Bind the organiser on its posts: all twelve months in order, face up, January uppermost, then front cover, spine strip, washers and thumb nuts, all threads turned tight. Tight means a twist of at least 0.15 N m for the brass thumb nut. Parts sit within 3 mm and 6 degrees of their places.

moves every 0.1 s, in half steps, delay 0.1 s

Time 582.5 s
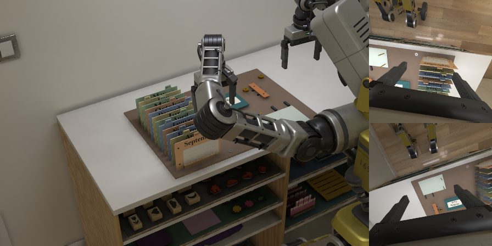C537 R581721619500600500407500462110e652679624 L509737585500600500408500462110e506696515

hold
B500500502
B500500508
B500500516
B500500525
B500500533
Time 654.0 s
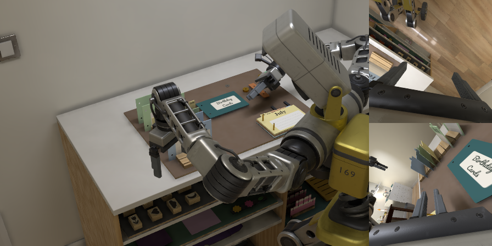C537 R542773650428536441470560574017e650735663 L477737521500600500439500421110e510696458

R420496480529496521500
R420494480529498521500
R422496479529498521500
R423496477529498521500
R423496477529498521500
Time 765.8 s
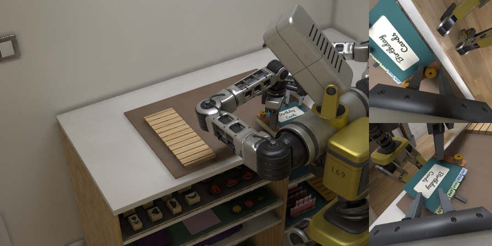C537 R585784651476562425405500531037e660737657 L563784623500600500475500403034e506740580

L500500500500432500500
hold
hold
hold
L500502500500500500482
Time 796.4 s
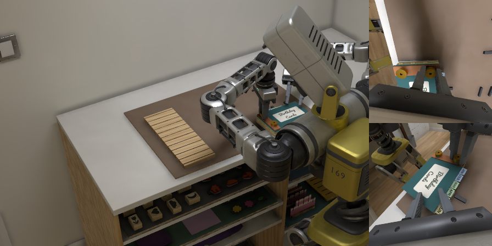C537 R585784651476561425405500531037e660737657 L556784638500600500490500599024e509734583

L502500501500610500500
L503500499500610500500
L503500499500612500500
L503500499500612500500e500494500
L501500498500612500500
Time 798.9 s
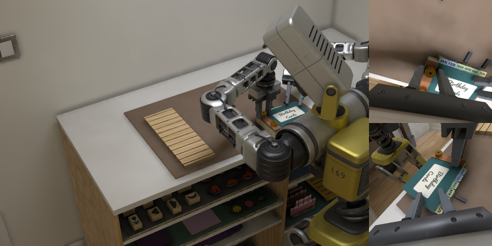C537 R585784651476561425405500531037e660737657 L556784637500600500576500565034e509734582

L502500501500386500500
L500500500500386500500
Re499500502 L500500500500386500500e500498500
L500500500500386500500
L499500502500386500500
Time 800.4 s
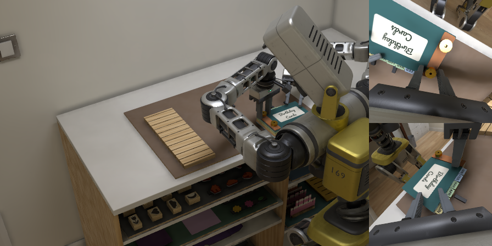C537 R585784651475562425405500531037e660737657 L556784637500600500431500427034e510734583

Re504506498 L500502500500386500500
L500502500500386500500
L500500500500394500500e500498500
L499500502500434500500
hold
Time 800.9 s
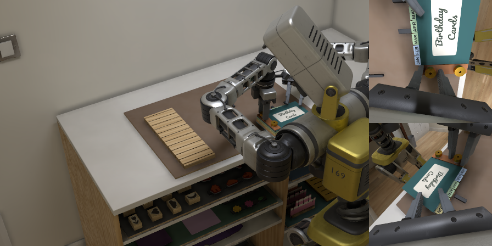C537 R585784651476561425405500531037e660737657 L556784637500600500530500405034e510734583

hold
L500500500500500500500
hold
hold
L501500503500500500482
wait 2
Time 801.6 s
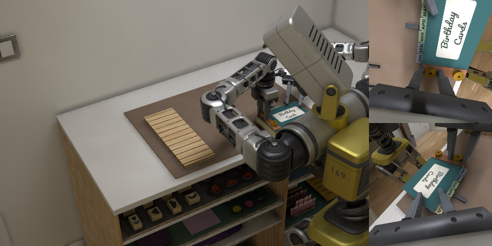C537 R585784651476561425405500531037e660737657 L556784638500600500540500408029e510734583

hold
L500500500500508500500
L500500500500548500500
L500500500500592500500
Re499500502 L502500501500610500500e498496499
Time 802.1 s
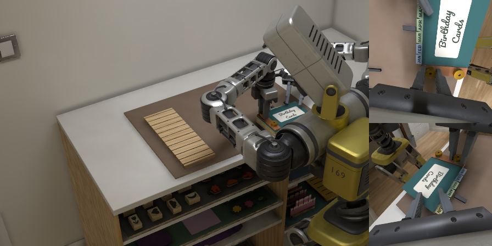C537 R585784651476561425405500531037e660737657 L556784638500600500525500403024e510734583

L502500501500614500500
L502500501500614500500
L500500500500614500500
L500500500500614500500e498498499
L502500501500614500500
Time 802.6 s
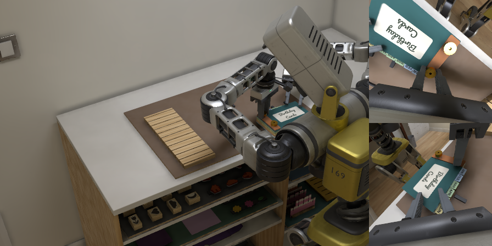C537 R585784651476561425405500531037e660737657 L556784637500600500427500431024e510735583

L502500501500614500500
L502500501498614499500
Re502500501 L502500501498614499500e500494500
L502500501500614500500
L502500501500614500500
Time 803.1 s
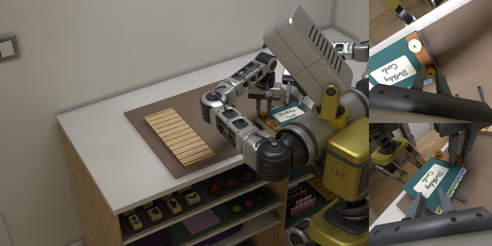C537 R585784651475561425405500531037e660736657 L556784637500600500405500532024e510734583

L502500501500614500500
L502500501500614500500
L502500501500614500500e500498500
Re501508498 L502500501500614500500
L502500501500614500500
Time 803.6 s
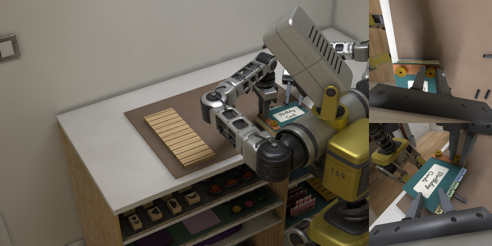C537 R585784651475561425405500531037e660736657 L556784638500600500483500599024e510734583

L502500501500616500500e500498500
L502500501500616500500
L502500501500614500500
L502500501500614500500
L500500500500614500500e500494500
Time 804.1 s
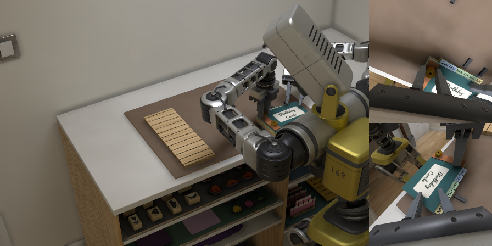C537 R585784651476561425405500531037e660737657 L556784638500600500579500561024e510734583

L500500500500614500500
L500498500500614500500
L500498500499606502500
L500498500499566502500
hold
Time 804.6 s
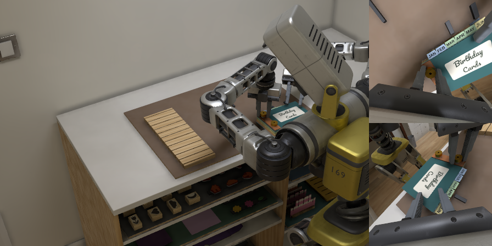C537 R585784651475561425405500531037e660737657 L556784638500600500592500460024e509734583

L500498500500504500500
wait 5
L500496500
hold
hold
L500498500500500500510
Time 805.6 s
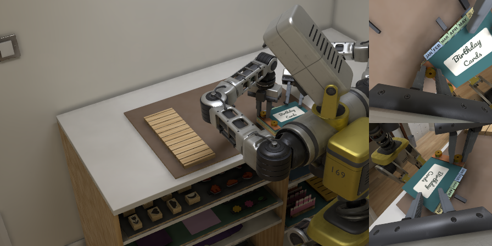C537 R585784651475561425405500531037e660737657 L556784638500600500587500451024e509734583

hold
L500498500
hold
L500502500500474500500
Re499500502 L500502500500428500500e500496500
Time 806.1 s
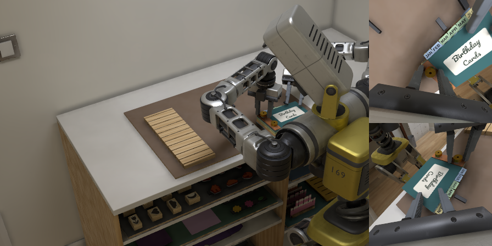C537 R585784651475561425405500531037e660737657 L556784638500600500588500453034e509734583

L499500502500396500500
L499500502500388500500
L500500500501386498500
L500502500500386500500e500498500
Re504504498 L499502502500386500500
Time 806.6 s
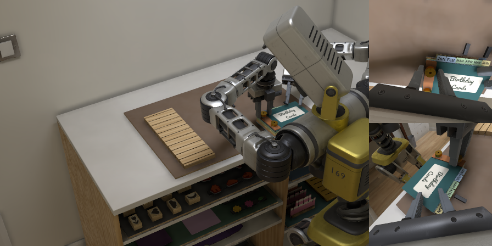C537 R585784651475561425405500531037e660737657 L556784637500600500588500548034e509734583

L502500501500386500500
L500500500500386500500e502494501
L500500500500386500500
L500500500500386500500
L500500500501386498500
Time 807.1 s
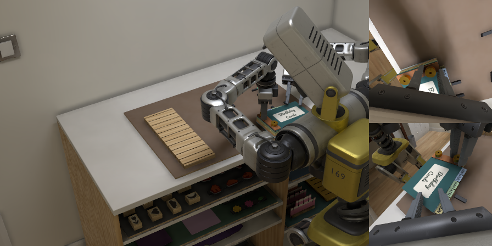C537 R585784651476561425405500531037e660738657 L556784637500600500499500600034e510733583

L499500502500386500500
L499500502500386500500e500498500
L502502501500386500500
Re499498502 L500502500500386500500e498496499
L500502500500388500500
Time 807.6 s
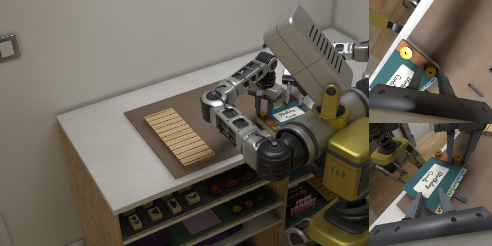C537 R585784651475561425405500531037e660737657 L556784638500600500411500546034e510734583

L499498502500388500500
L500500500501386498500
L500500500501386498500e497500498
L500500500500386500500
L500500500500386500500e502496501
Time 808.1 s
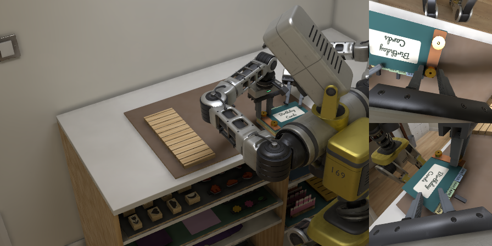C537 R585784651475562425405500531037e660736657 L556783638500600500417500444034e509734582

L500502500500386500500
L499500502500386500500
L501498503500386500500e502498501
L500500500500386500500
L500502500500412500500
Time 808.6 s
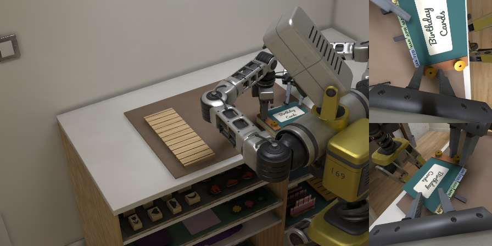C537 R585784651476562425405500531037e660737657 L556783638500600500511500401034e510734583

L500502500501458498500
hold
L500500500500500500500
hold
L499500502500500500482
hold
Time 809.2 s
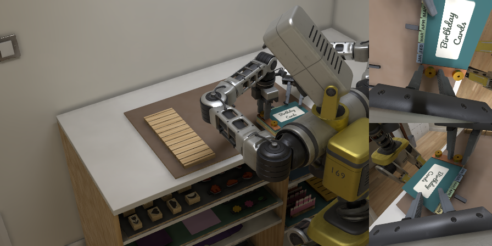C537 R585784651475561425405500531037e660737657 L556784637500600500539500408034e509734583

hold
hold
L500500500500526500500e500492500
L500500500500572500500
L500500500500604500500
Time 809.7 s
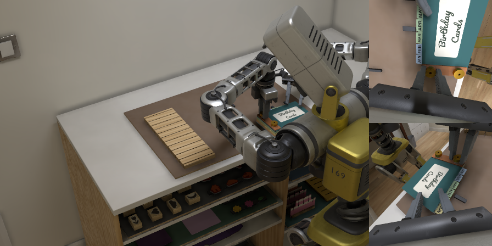C537 R585784651475561425405500531037e660737657 L556784638500600500524500403023e509734582

L500500500500612500500
L499500502500614500500e502494501
L499500502500614500500
L499500502500614500500
L499500502500614500500
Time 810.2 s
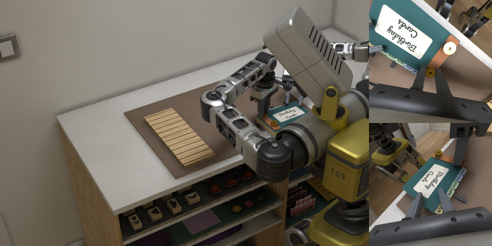C537 R585784651475561425405500531037e660737657 L556784637501600500427500432023e509734582

L499500502502614501500
L500500500502614501500e498498499
L500500500500614500500
L500500500500614500500
L500500500499614502500e503496502
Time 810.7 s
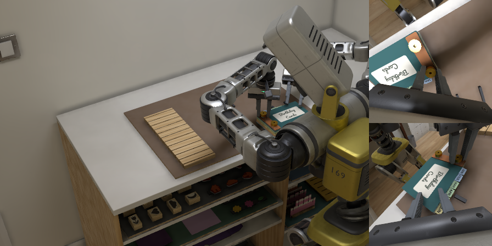C537 R585784651475562425405500531037e660737657 L556784637500600500405500532023e509734582

L502500501499614502500
L502500501500614500500
L502500501500614500500
L500500500500614500500e500496500
L500500500500614500500
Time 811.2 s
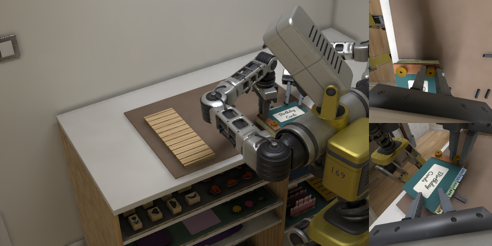C537 R585784651475561425405500531037e660736657 L556784638500600500484500599023e510734583

L500500500500614500500
L502500501500614500500
L502500501500614500500e502494501
L500500500500614500500
L500500500500614500500
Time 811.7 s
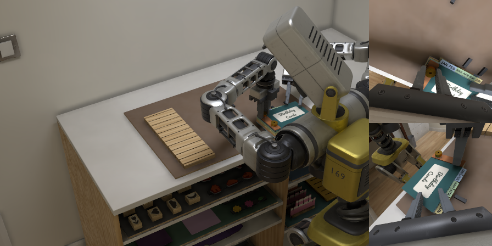C537 R585784651476561425405500531037e660737657 L556784638500600500579500561023e510734583

L500500500500616500500
L500500500500616500500e500494500
L500500500500614500500
L500500500500588500500
L500500500500542500500
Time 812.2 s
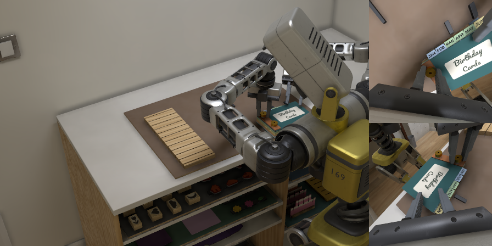C537 R585784651476561425405500531037e660738657 L556784638500600500592500460023e509734582

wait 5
L500502500
hold
hold
L500502500499500502511
hold
L499500502500500500500
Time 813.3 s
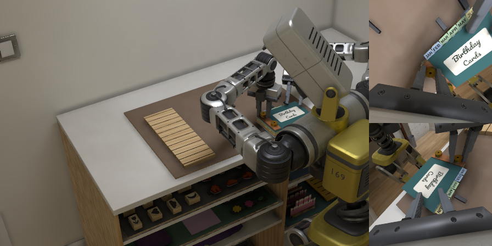C537 R585784651476561425405500531037e660738657 L556784637500600500587500451034e509734583

L499500502
L500500500500474500500
L500500500500428500500
L502500501500398500500
L499500502500388500500e502494501
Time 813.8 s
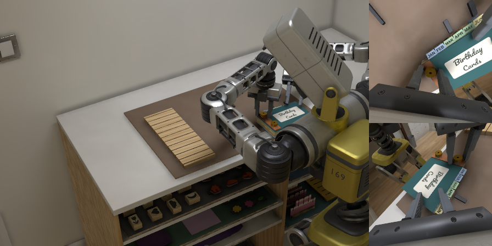C537 R585784651476561425405500531037e660738657 L556784637500600500597500474034e509734583

L500500500500386500500
L500500500500386500500
L500502500500386500500
L499502502500386500500
L499500502500386500500e500496500
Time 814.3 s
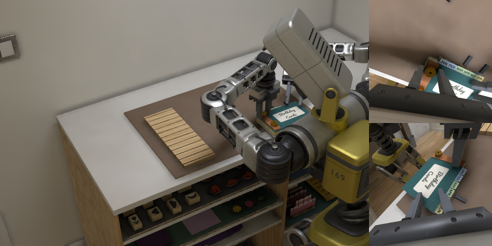C537 R585784651476561425405500531037e660738657 L556784637500600500569500573034e510734583

L500500500500386500500
L500500500500386500500
L500502500500386500500e500496500
L500500500500386500500
L500500500500386500500
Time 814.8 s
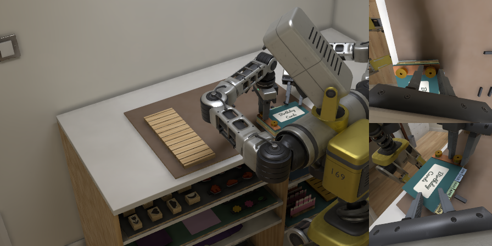C537 R585784651476561425405500531037e660737657 L556784638500600500468500595034e509734583

L499500502500386500500
L501500503500386500500e499496497
L502500501500386500500
L500500500500386500500
L500500500501386498500
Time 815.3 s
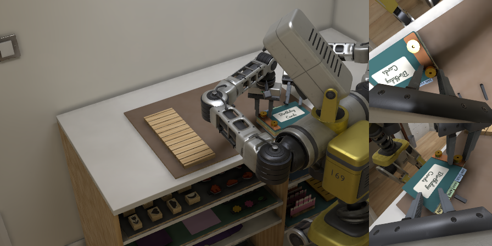C537 R585784651476561425405500531037e660738657 L556784638500600500401500516034e510733583

L500502500500386500500e500494500
L500502500500388500500
L500500500500388500500
L500500500501386498500
L499500502500386500500e500498500
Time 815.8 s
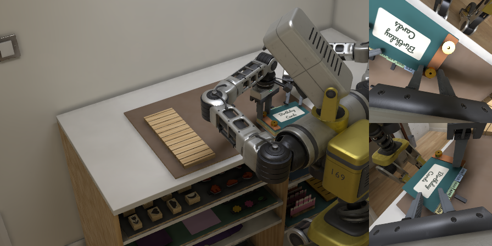C537 R585784651476561425405500531037e660738657 L556784637500600500439500421034e509733582

L499502502500386500500
L502502501500386500500e502496501
L500500500500412500500
L500498500500458500500
L500500500
